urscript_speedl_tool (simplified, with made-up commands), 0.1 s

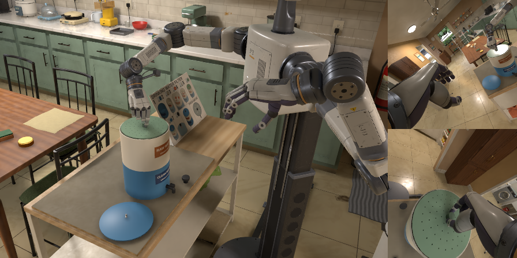R -180 645 1196, 1 100 -1, 40 -1 -92, 6, tips 15 33 124, 15 63 125, 6 45 63, -10 43 56, -22 42 50. L 123 344 665, -37 91 17, 83 41 -39, 50, tips 15 -14 125, 21 -79 125, 4 -79 125, -13 -80 121, -27 -82 110. Base. Camera 1776, 1 49 87, 100 -3 0

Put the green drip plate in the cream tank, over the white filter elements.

right: speedl(in_tool([-0.008, -0.009, 0.058, 0.00, 0.00, 0.00]), a=5)
right: rq_move(255)
right: set_thumb([0.000, 0.000, 0.000])
right: set_index([0.000, 0.000, 0.000])
right: set_middle([0.000, 0.000, 0.000])
right: set_ring([0.000, 0.000, 0.000])
right: set_little([0.000, 0.000, 0.000])
left: speedl(in_tool([0.000, 0.000, 0.000, 0.00, 0.00, 0.00]), a=5)
left: rq_move(123)
left: set_thumb([0.000, 0.000, 0.000])
left: set_index([0.000, 0.000, 0.000])
left: set_middle([0.000, 0.000, 0.000])
left: set_ring([0.000, 0.000, 0.000])
left: set_little([0.000, 0.000, 0.000])
set_base([0.000, 0.000, 0.00])
